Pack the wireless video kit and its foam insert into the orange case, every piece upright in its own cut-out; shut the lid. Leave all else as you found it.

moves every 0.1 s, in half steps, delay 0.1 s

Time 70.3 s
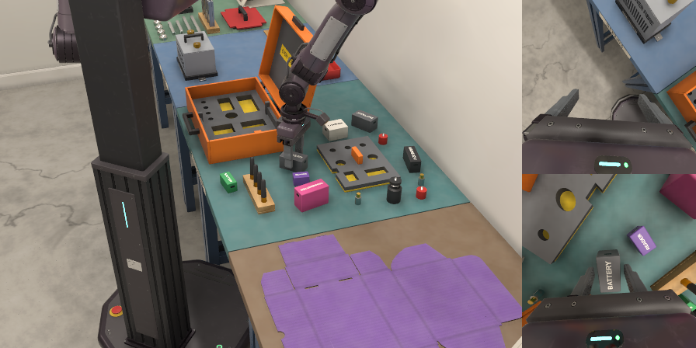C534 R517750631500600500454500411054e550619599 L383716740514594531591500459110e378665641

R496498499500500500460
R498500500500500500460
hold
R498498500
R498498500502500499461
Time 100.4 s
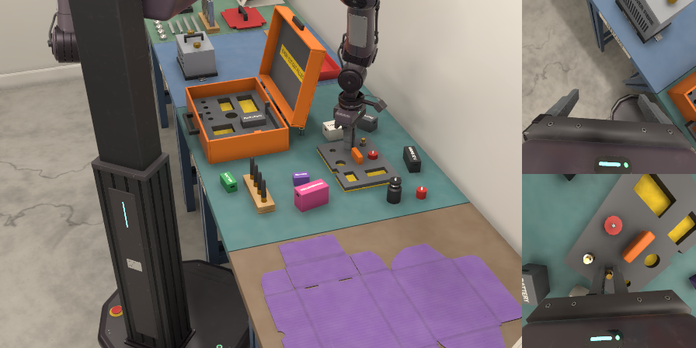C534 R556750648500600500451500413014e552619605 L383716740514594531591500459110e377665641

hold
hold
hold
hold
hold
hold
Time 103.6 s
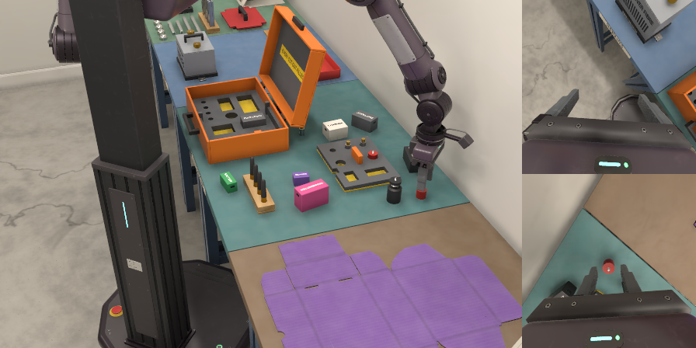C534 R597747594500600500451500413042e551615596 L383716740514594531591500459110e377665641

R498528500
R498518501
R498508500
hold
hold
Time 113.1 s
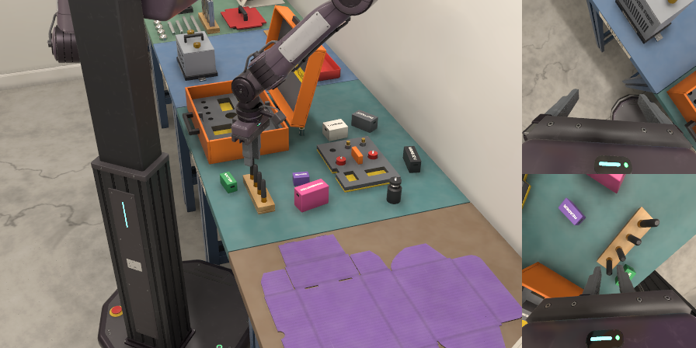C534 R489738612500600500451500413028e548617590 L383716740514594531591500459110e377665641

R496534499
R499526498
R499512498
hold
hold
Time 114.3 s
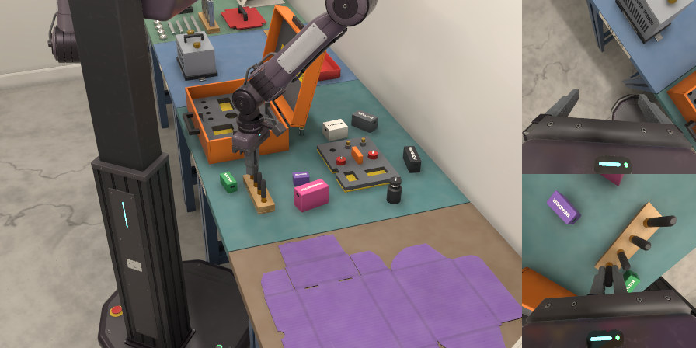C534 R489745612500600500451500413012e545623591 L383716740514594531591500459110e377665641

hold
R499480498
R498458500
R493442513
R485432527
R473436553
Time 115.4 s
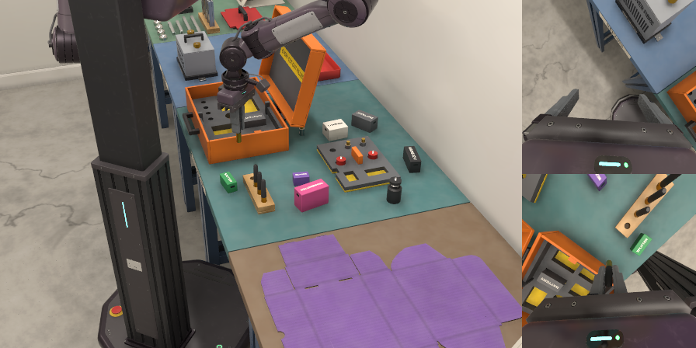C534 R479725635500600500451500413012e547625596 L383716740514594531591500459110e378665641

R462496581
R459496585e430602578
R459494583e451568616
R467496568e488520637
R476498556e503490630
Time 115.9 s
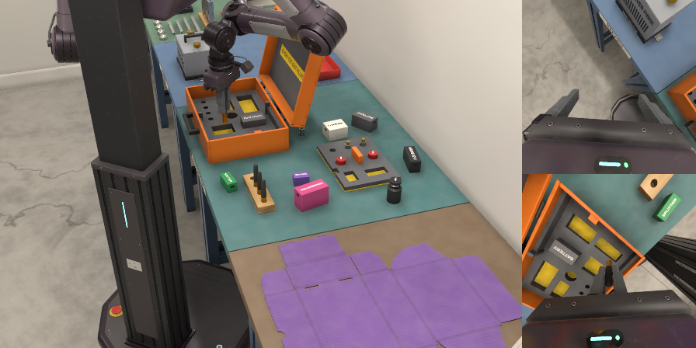C534 R468723658500600501451500413012e532650616 L383716740514594531591500459110e377665641

R480498551e498482609
R472496563e484480607
R462494579e470476614
R458498589e464470615
R459506587e461462604
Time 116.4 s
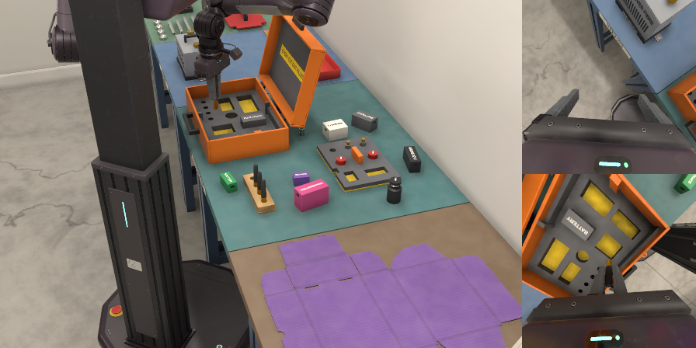C534 R460723677500600500451500413012e529646649 L383716740514594531591500459110e377664641

R473528559e471470567
R490552522e486492523
R500552498502500500500
R502536492
R501520494
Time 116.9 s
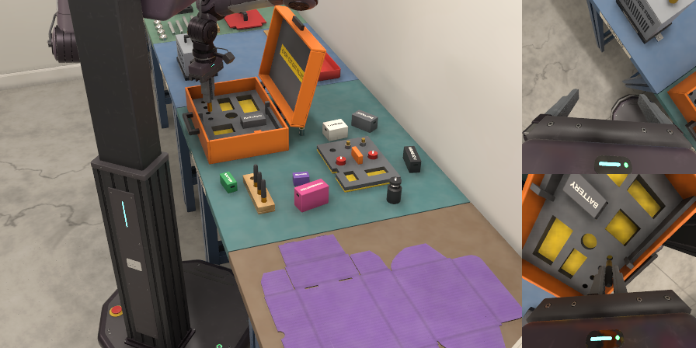C534 R456733688501600500451500413012e522641664 L382716741514594531591500459110e378665641

hold
hold
hold
hold
hold
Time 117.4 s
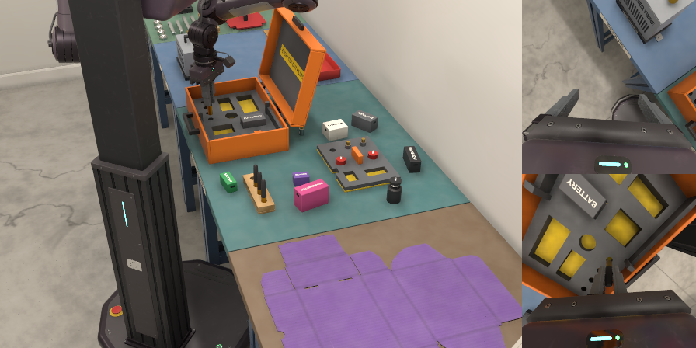C534 R456735688500600500451500413012e522642663 L382716741514594531591500459110e378665641

R501498496
R503498497
R503498497
hold
hold
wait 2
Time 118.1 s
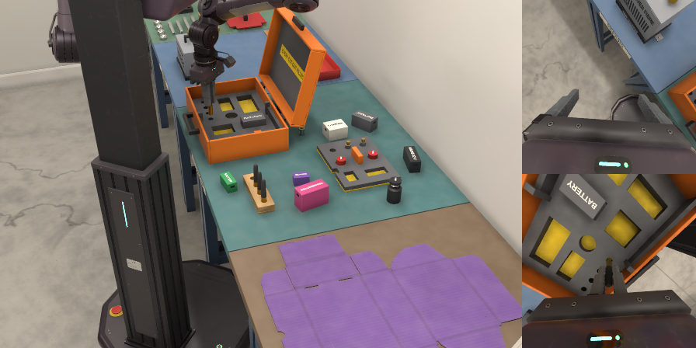C534 R456734688500600500451500413012e523642663 L382716741514594531591500459110e378665641

hold
R499508498
R499518496
R499522496
R500522498
R500522498
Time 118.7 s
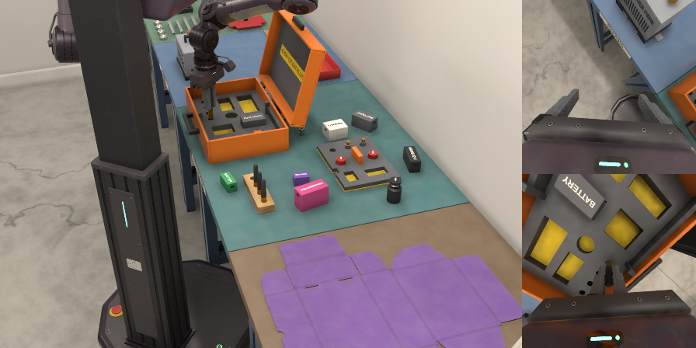C534 R456738687501600500451500413012e522643662 L382716740514594531591500459110e378665641

R501522496
R500518498
R500512498
R500506498
hold
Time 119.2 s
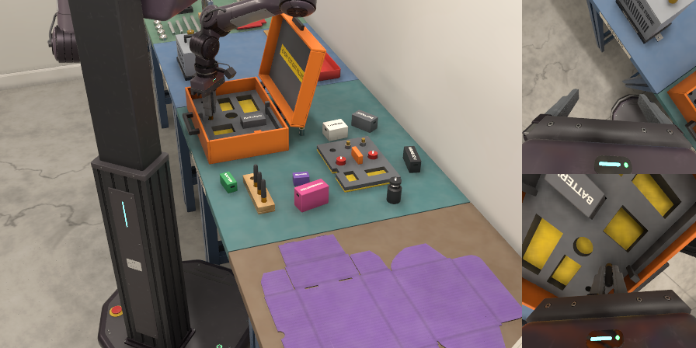C534 R456743688501600500451500413012e520645662 L382716740514594531591500459110e378665641

hold
R501502496500500502510
R501502496500500502509
hold
hold
hold
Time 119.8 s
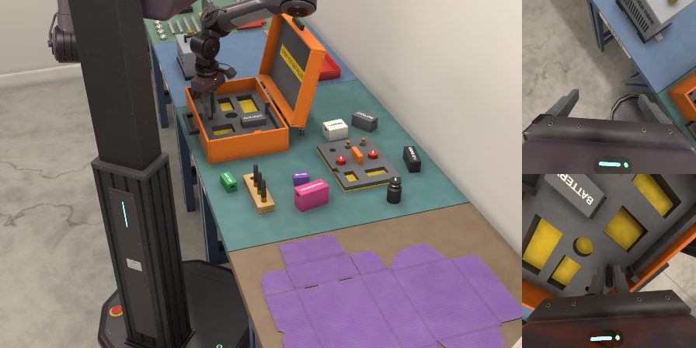C534 R456743687500600500451500413022e521645661 L382716740514594531591500459110e378665641

hold
hold
hold
hold
hold
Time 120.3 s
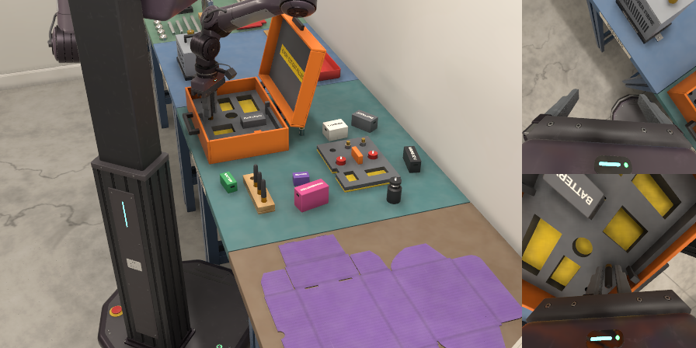C534 R456743687500600500451500413021e521645661 L382716741514594531591500459110e378665641

R500480498500500500507
R500458498
R500436500
R501424494
R515438464e530468505
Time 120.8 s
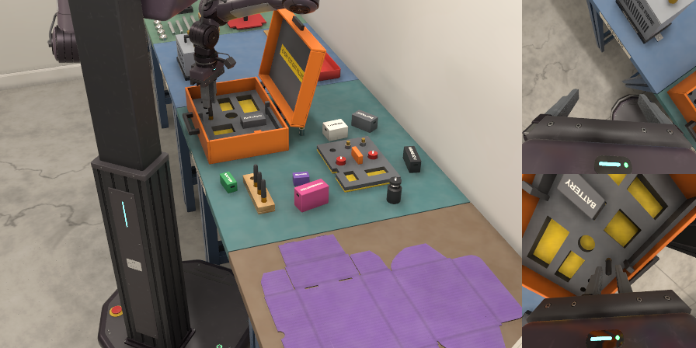C534 R456733687500600500451500413028e523643662 L383716741514594531591500459110e378665641

R529462431e543464492
R539486408e550478465
R540500401
R541506397500500500500
R541506399e552492414
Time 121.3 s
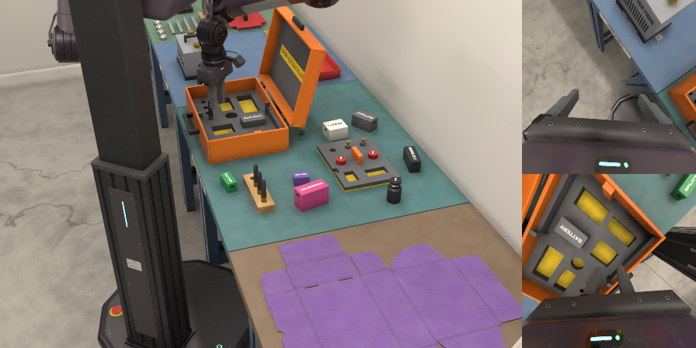C534 R465726667500600500451500413028e534637655 L383716740514594531591500459110e377665641

R542506401e551482409
R541508399e550468411
R541508399e548454413
R540506401
R540506403e535442397
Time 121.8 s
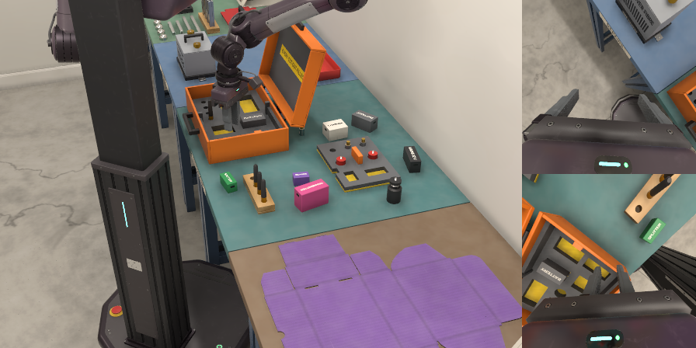C534 R476728639500600500451500413028e548630631 L383716740514594531591500459110e377665641

R538506402e522444384
R538504402e509446387
R539504407e499450401
R536504418e494458422
R528504435e493468445
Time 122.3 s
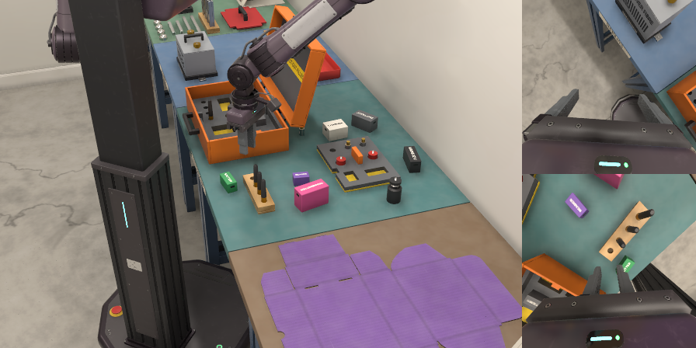C534 R487730613500600499451499413028e552615603 L383716740514594531591500459110e377665641

R521504454e494478466
R511502470e496486481
R504500484
hold
hold
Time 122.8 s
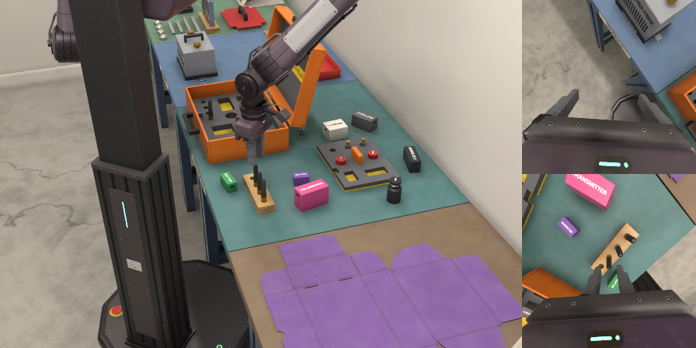C534 R492730603500600500451500413028e551609594 L383716740514594531591500459110e377665641

hold
hold
hold
R496500501
R495500503
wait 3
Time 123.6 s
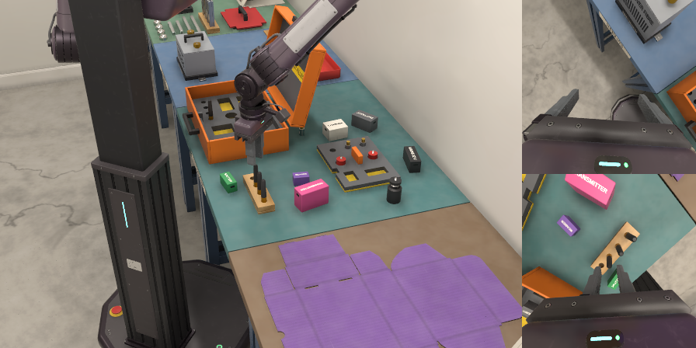C534 R491730604500600500451500413028e551610594 L383716740514594531591500459110e377665641

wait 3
R499508498
R499516496
R499528496e495522503
R499538498
R496542499
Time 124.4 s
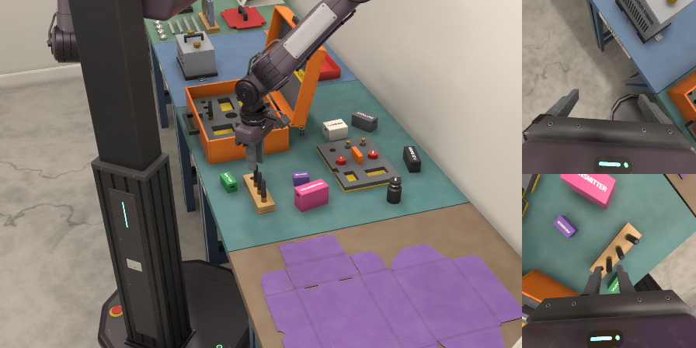C534 R491735603500600500451500413028e551613595 L383716740514594531591500459110e377665641

R498542501
R498534500
R498524500
R498512500
hold
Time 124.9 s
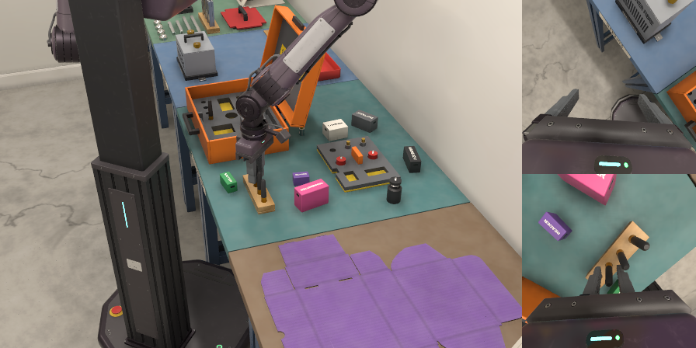C534 R491745603500600500451500413028e549622598 L383716740514594531591500459110e377665641

hold
R500498498500500500472
hold
hold
hold
hold
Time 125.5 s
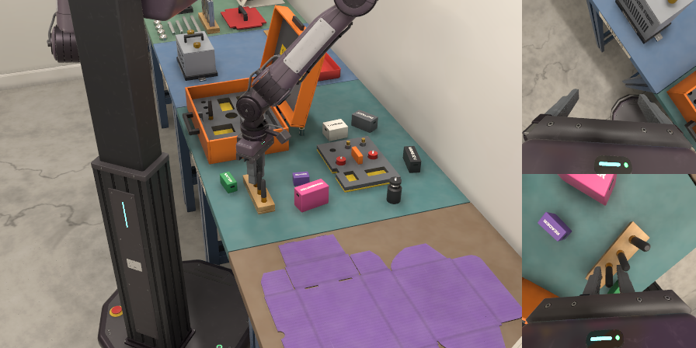C534 R492745603500600500451500413025e549621598 L383716740514594531591500459110e377665641

hold
hold
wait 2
R496480499
R496460499
R495440505
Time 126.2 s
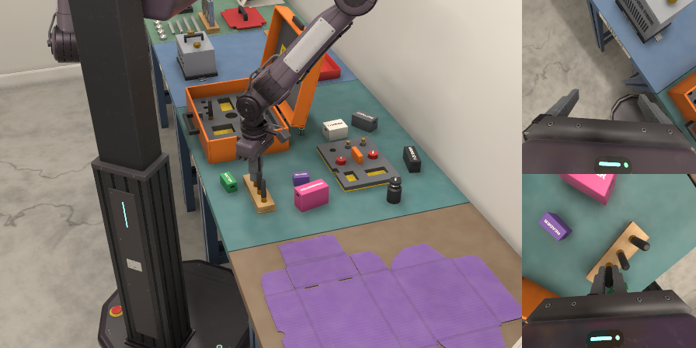C534 R491742603500600500451500413012e550618597 L383716740514594531591500459110e377665641

R492424517
R482422539
R473428561
R465446578
R461464585
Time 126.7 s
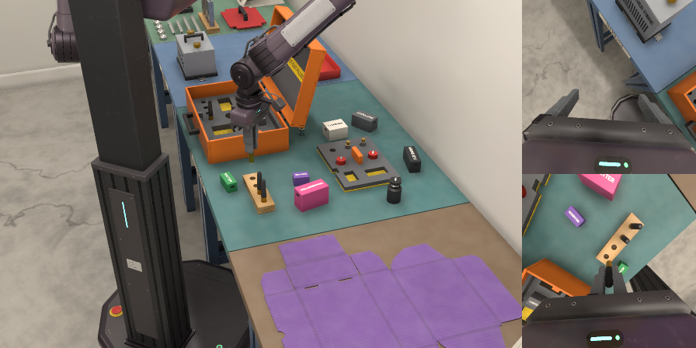C534 R488724611500600500451500413012e551608593 L383716740514594531591500459110e377665641

R464480582
R469490571
R472494565e491576570
R471498567e478588581
R471500569e467590585
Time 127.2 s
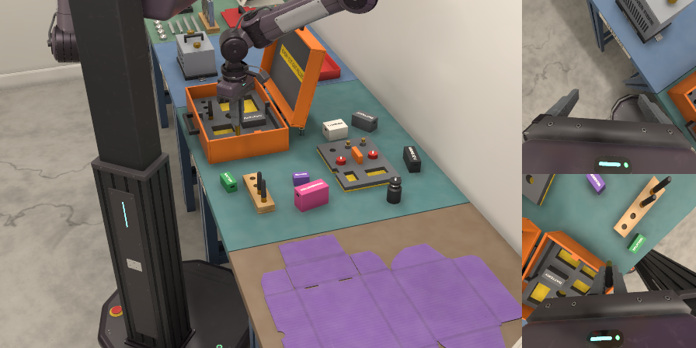C534 R479719633499600501451500413012e551622606 L383716740514594531591500459110e377665641

R468500574
R463500586e451568610
R459500593e454540633
R459500595e458508640
R459500593e462484633
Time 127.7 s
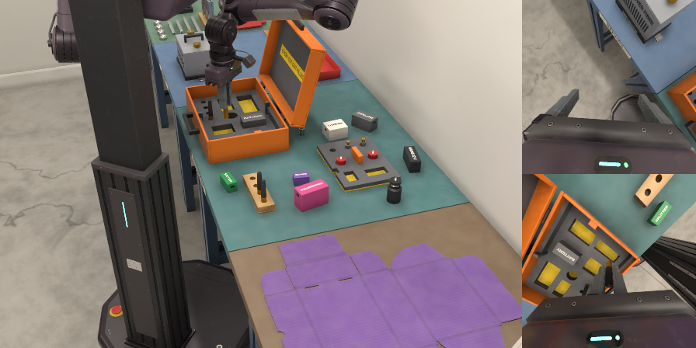C534 R470719656499600500451500413012e540641634 L383716740514594531591500459110e377665641

R459498593e460468624
R459498593e456456613
R461498595e452448604
R462508590e449448591
R465526584e447466567
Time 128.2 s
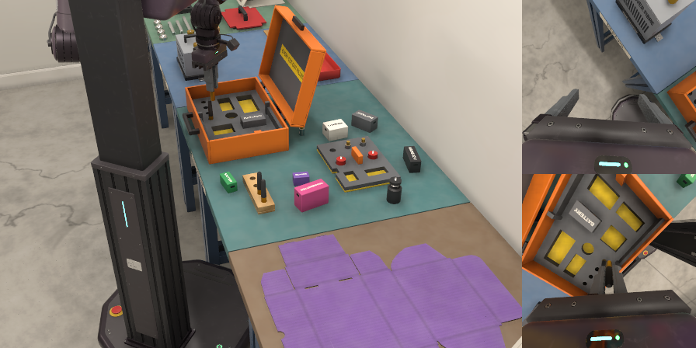C534 R459719683500600500451500413012e528632667 L383716741514594531591500459110e377665641

R475544562502500500500e455496534
R490558526e471518508
R500556502e488530489
R501544494e496530485
R501526494
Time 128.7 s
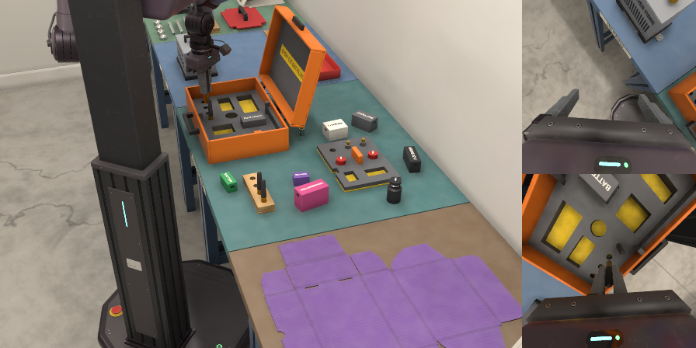C534 R453732697500600500451500413012e517633675 L382716741514594531591500459110e378665641

hold
hold
hold
hold
hold
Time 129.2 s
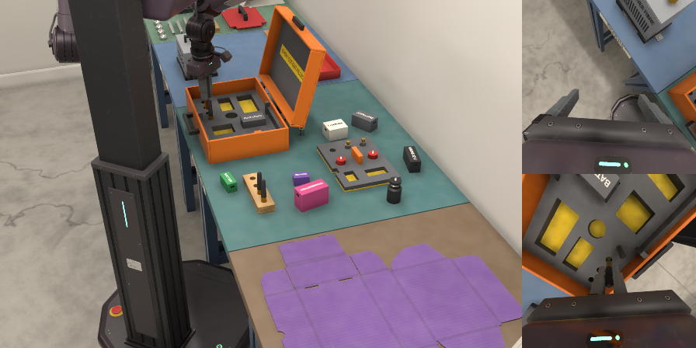C534 R453734697500600500451500413012e517634675 L382716741514594531591500459110e378665641

hold
R505498495
hold
hold
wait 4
R500510498
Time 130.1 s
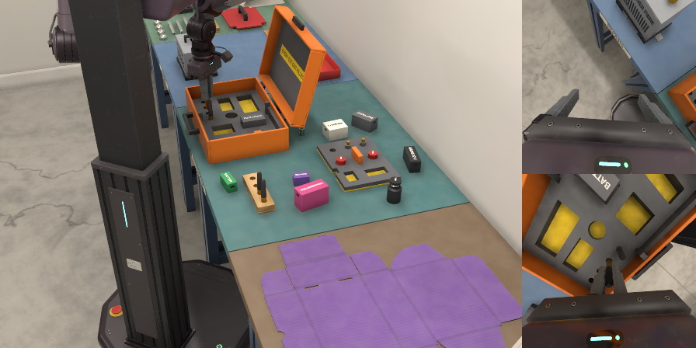C534 R454734696500600500451500413012e518634674 L382716741514594531591500459110e378665641

R500518498
R500522498
R500522498
R501522496
R500520498
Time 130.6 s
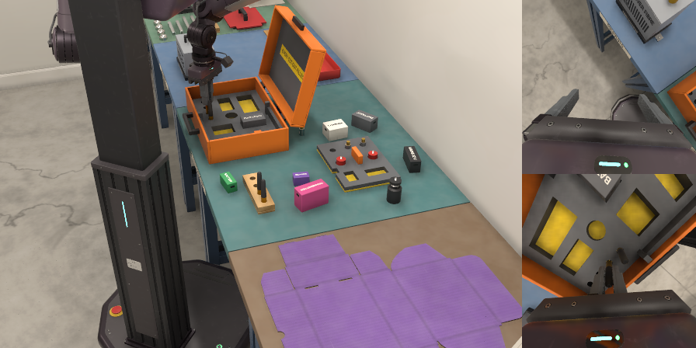C534 R454739696500600500451500413012e516636674 L382716741514594531591500459110e378665641

R500516498
R500512498
R500506498
hold
hold
